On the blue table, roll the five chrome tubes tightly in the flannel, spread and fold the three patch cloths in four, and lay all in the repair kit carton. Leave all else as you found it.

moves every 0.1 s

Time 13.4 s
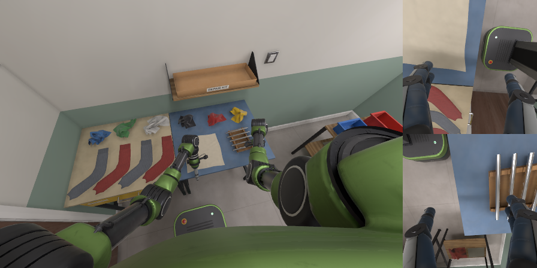C559 R590732352500600500477500597126t500425646i512574647m488574647e563651289 L492732324500600500523500403126t500575645i512426647m488426647e459651264

R499499499 L499499499
B502497500
B509488500
B518476500
B526466500
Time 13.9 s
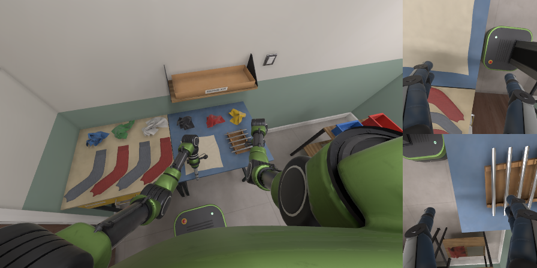C558 R588726358501600500476500597126t500425646i512574647m488574647e562647295 L490727330500600500524500403126t500575645i512426647m488426647e458646269

B531458499
R504503503 B535453499
B537452500
B535454500
B531459499
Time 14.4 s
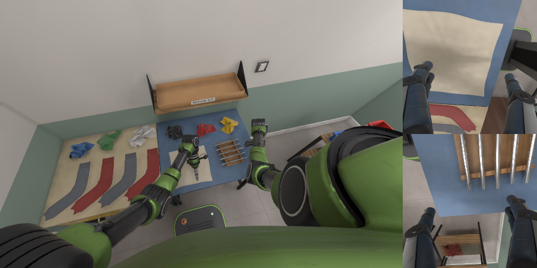C558 R590731359500600499476500597126t500425646i512574647m488574647e561649293 L492730331500600499524499403126t500575645i512426647m488426647e457649267

B525467499
B517477500
B508488500
hold
hold
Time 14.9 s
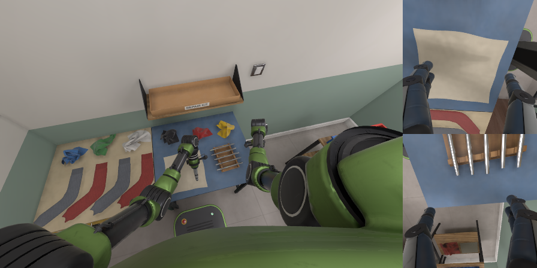C558 R587730357500600500476500597126t500425646i512574647m488574647e561650293 L489730328500600499524500403126t500575645i512426647m488426647e457649267

hold
hold
hold
hold
hold
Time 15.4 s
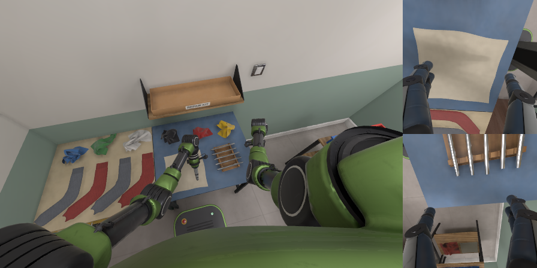C559 R588731355500600500476500597126t500425646i512574647m488574647e562650292 L490730326500600499524500403126t500575645i512426647m488426647e457649266

hold
hold
hold
hold
hold
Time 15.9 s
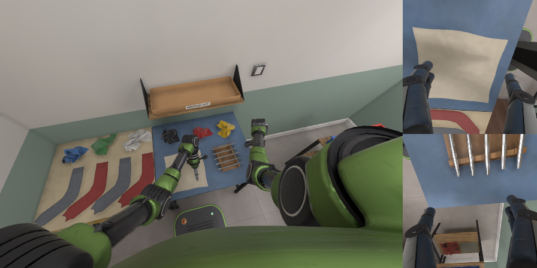C558 R588727357500600500477500597126t500425646i512574647m488574647e561646294 L490726329500600500523500403126t500575645i512426647m488426647e457646269

R499500499t500506500i500494500m500494500 L500500502502502498500
R497500498501500500500t500512500i500488500m500488500 L499500505504504496500
R494499496502500500500i500489500m500489500 L498499509507506494500
R492499496503500500500t500511499i500490499m500490499 L498498513509509492500
R491499496503499500500t500511500i500489500m500489500 L498498516511511491500
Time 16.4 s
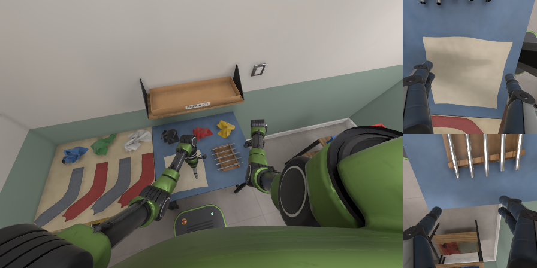C559 R586731354500600502476498597103t500439646i512559647m488559647e561651289 L490730330508599508516506401126t500575645i512426647m488426647e456650264

R491500495503499500500t500511500i500489500m500489500 L497497518513513490500
R492500496503499500500t500512500i500488500m500488500 L497496518513514491500
R492500495503500500500t500511500i500489500m500489500 L497495517513515491500
R491499495503500500500t500511500i500489500m500489500 L496494516513515492500
R491499495503500500500t500512500i500488500m500488500 L496494514513515492500
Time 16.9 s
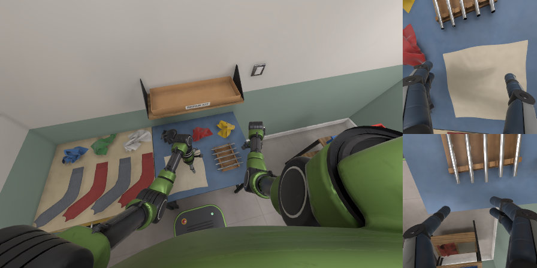C559 R583731352500600506475494597070t500456646i512543647m488543647e559653285 L489728339525594523496524403126t500575645i512426647m488426647e454651262

R490498495503499500500t500512500i500488500m500488500 L495493514513515493500
R490498494504499500500t500512500i500488500m500488500 L494492512513516494500
R491498495t500512500i500488500m500488500 L494491511513516495500
R491499494503500501500t500502500i500499500m500499500 L493491510513517495500
R492498495503500501500t500509498i500493499m500493499 L493491510513517496500
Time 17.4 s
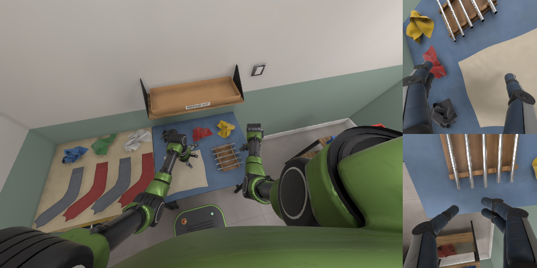C559 R579730351499599511475489596042t500470646i512529647m488529647e557654279 L487725345540586532476544413126t500575645i512426647m488426647e451652259

R491498494503500501500t500504500i500496500m500496500 L492491508513517497500
R491497494503499500500t500505500i500495500m500495500 L492491507513517497500
R491497494503499500500t500503499i500497499m500497499 L491491505512517498500
R491497494503499500500t500514496i500489497m500489497 L491491504512518499500
R491497494504500501500t500504499i500497499m500497499 L490491503512518500500
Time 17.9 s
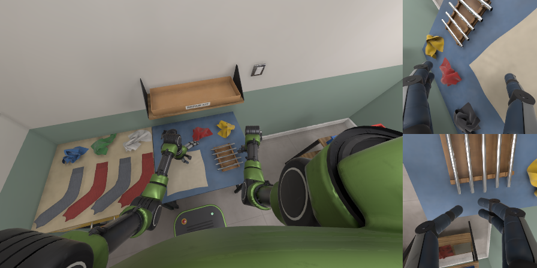C559 R575730349499599515474485595022t500482643i512520645m488520645e555656274 L484721348552578535457559432126t500575645i512426647m488426647e449654256

R491497494t500508498i500494499m500494499 L489491502512518500500
R492497493503500501500t500493503i500504502m500504502 L488491501511518501500
R492496493503499500500t500493502 L488491500511518502500
R492496493503499500500t500493502 L487492500511518503500
R491496494503499501500 L487493498511518503500
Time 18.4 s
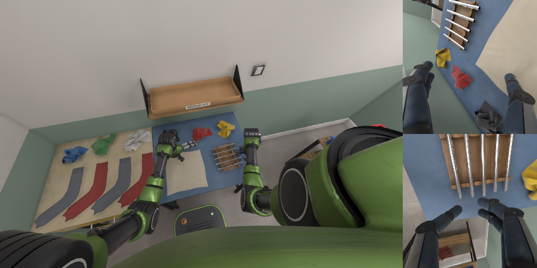C559 R572728346498598520473480594029t500477645i512523647m488523647e554657268 L479717349560573532440568457126t500575645i512426647m488426647e447654253

R491496494503500501500 L485493498510518504500
R492496493503500501500 L485493497510518504500
R492495493503500501500 L484494496509518505500
R492495493503499501500 L483495495509518506500
R492495493503499501500 L482495494509518507500
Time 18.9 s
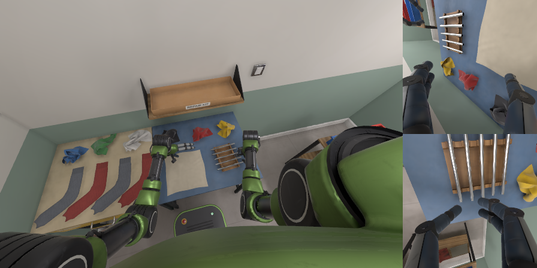C559 R568727344496597524473476593029t500476645i512523647m488523647e553657263 L472715347563574525427567486126t500575645i512426647m488426647e446655250

R492495493503499500500 L481495495509518507500
R492495493503500500500 L480495494508518507500
R492494493503500501500 L479496494507518508500
R493494493503500501500 L479496493507518509500
R493494493503499501500 L478496493507518510500
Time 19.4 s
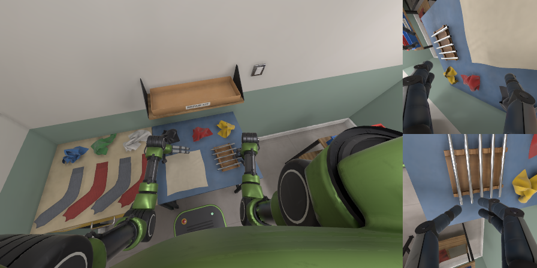C558 R565721344495596528473472592029t500476645i512523647m488523647e552654259 L464710348560578518420559512126t500575645i512426647m488426647e444652250

R493494493503499501500 L477496492507518510500
R493494492503499501500 L476496492506517511500
R493494492503500501500 L475497492506517511500
R492494492503500501500 L474496493505517512500
R492493492503500501500 L473496493505517512500
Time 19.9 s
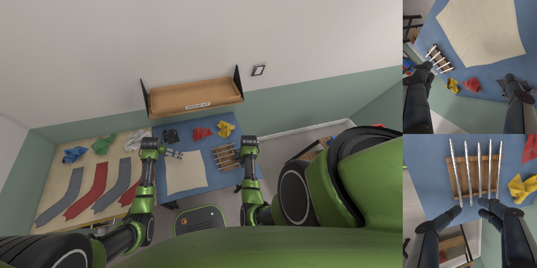C558 R562719341494595532473468591029t500476645i512523647m488523647e551654254 L454708345551586510419543539126t500575645i512426647m488426647e443653246

R493493493503499501500 L472496493504516513500
R494493492 L472496492504516514500
R494493493503499501500 L471495492503516514500
R493493492 L470494492503516514500
R493492492503500501500 L470494492502516514500
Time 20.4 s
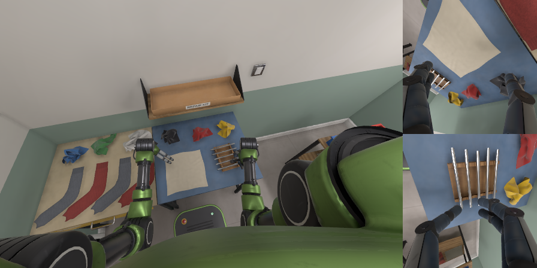C558 R559715338492593536472463589029t500476645i512523647m488523647e550653248 L439706342532595504426523563126t500575645i512426647m488426647e443653243

R493492493503500501500 L469494492502515515500
R494492492503500501500 L468493492501515516500
R494492492503499501500 L468492492501514516500
R494492493 L469491493501513515500
R495493493502499501500 L472491493501512514500
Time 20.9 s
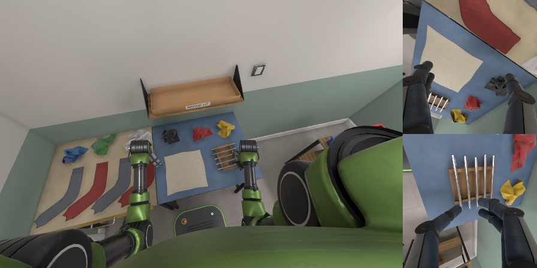C558 R556712335491591540472460587029t500476645i512523647m488523647e550652243 L425703339510599501438506578126t500575645i512426647m488426647e443653240

R496494494502500501500 L477492494500510512500
R497495495 L483494495500507509500
R498497497 L490496497500504505500
hold
hold
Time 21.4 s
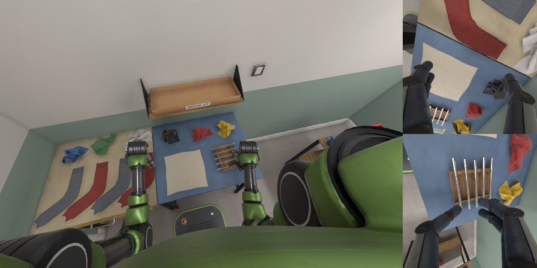C558 R555710334490591541473458587029t500476645i512523647m488523647e550652241 L419702338500600500444500583126t500575645i512426647m488426647e443654238

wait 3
R500499498
L501499498
hold
hold
L500499499
hold
hold
R500501499 L500501499
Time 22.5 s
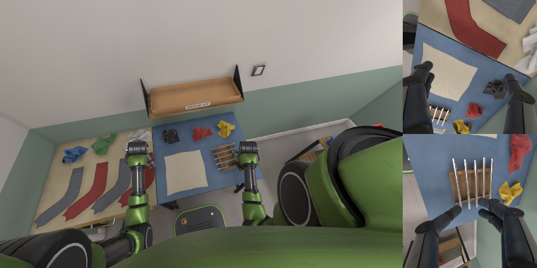C558 R555710334490591541473458587029t500476645i512523647m488523647e550652240 L419702337500600500444500583126t500575645i512426647m488426647e443654238

R500507499e500508500 L500507499e500508501
R500516499e500517500 L500516499e500517501
R500525499e500524500 L500525499e500524501
R500531499e500526500 L500531499e500526500
R500531499e500526500 L500530499e500526500
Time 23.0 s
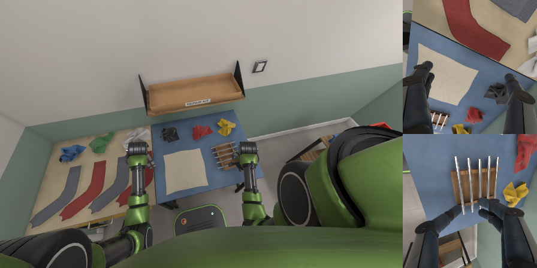C558 R557717333490591541472458586029t500476645i512523647m488523647e554656239 L421708334500600500444500583126t500575645i512426647m488426647e446657235

R501528499e500526500 L500528499e500526500
R501524499e500526500 L500525499e500526501
R500524499e500526500 L500525499e500526501
R500523499e500526500 L500523499e500526501
R500519499e500526500 L500518499e500526501
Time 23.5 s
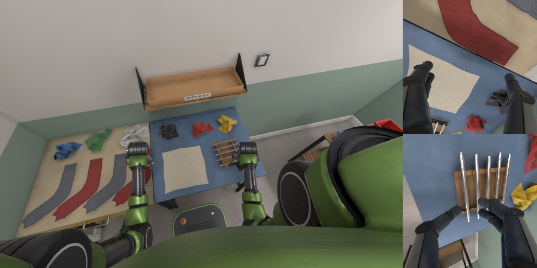C558 R552720335490591541473458587029t500476645i512523647m488523647e547659241 L416711338500600500444500583126t500575645i512426647m488426647e440661238

hold
hold
hold
hold
hold
R499503501i500499500m500499500
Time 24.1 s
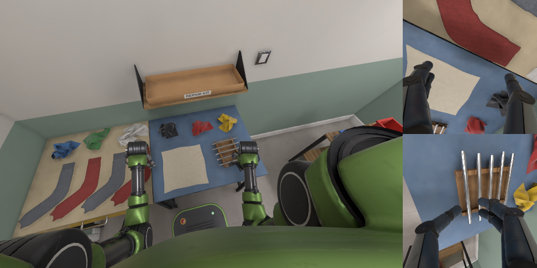C558 R549715331490591541472458586029t500476645i512523647m488523647e544656238 L413706334500600500444500583126t500575645i512426647m488426647e437658235

R499507503498500500500t500504499i500496499m500496499
R498513506496500499500t500500501i500499500m500499500
R497517508495500499500t500501500
R496521509494500499500
R497523509493500499500
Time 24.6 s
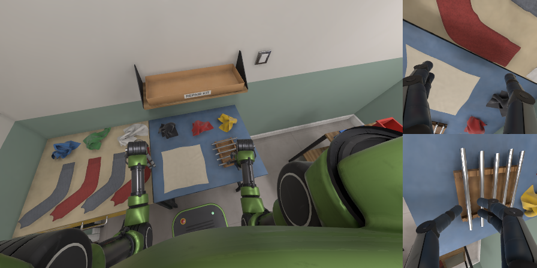C558 R548722334491593535472464589027t500478645i512521647m488521647e545657243 L413706334500600500444500583126t500575645i512426647m488426647e437658235

R498524507494500499500
R498523505496500499500
R499519503
R499514501
R500508500
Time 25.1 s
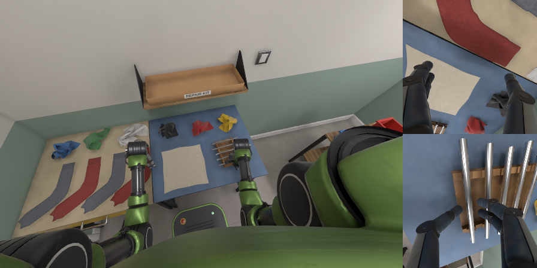C558 R547730336492595530472469591027t500478645i512521647m488521647e546658250 L413706334500600500444500583126t500575645i512426647m488426647e437658234

hold
hold
hold
Rt500504500i500496500m500496500
Ri500495500m500495500
Rt500504500i500495500m500495500
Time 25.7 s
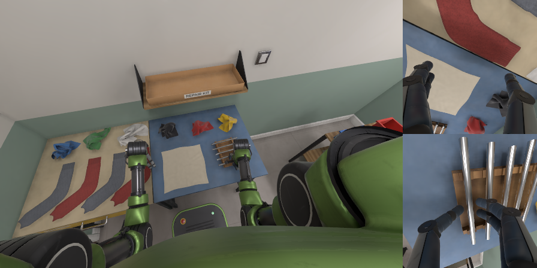C558 R547731337492595530472469591020t500481645i512518647m488518647e546658250 L413706334500600500444500583126t500575645i512426647m488426647e437658234

Rt500505500i500495500m500495500
Ri500495500m500495500
Rt500504500i500495500m500495500
Rt500505500i500495500m500495500
Ri500494500m500494500
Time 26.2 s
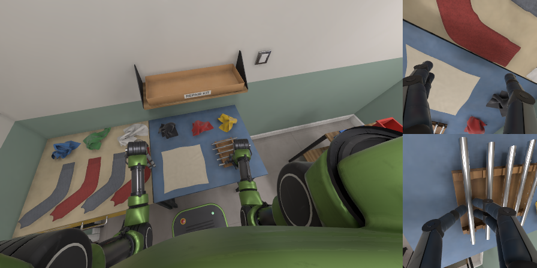C558 R547731337492595530472469591010t500486645i512513647m488513647e546658250 L413706334500600500444500583126t500575645i512426647m488426647e437658234

Rt500501500i500498499m500498499
Rt500504498i500495498m500495498
Rt500510495i500492496m500492496
Rt500513494i500489495m500490495
Rt500511495
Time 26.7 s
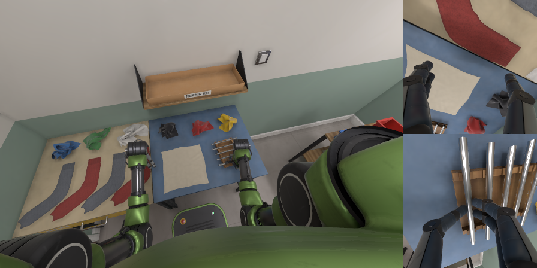C558 R547731337492595530472469591006t500488645i512511647m488511646e546658250 L413706334500600500444500583126t500575645i512426647m488426647e437658234

Rt500511495m500489496
hold
Rm500490496
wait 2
R500497499
R500493499501500500500
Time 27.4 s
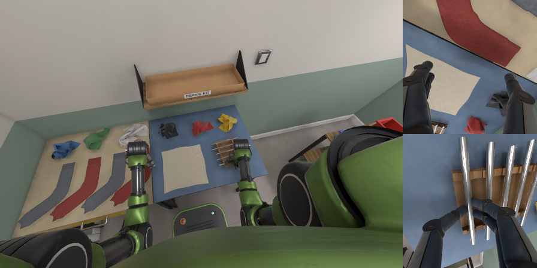C558 R547731337492595530472469591006t500488645i512511647m488511647e546658250 L413706334500600500444500583126t500575645i512426647m488426647e437658234

R499486498502500500500
R496480498504501501500
R481477499504501501500
R464479501504501502500
R450485503502501501500
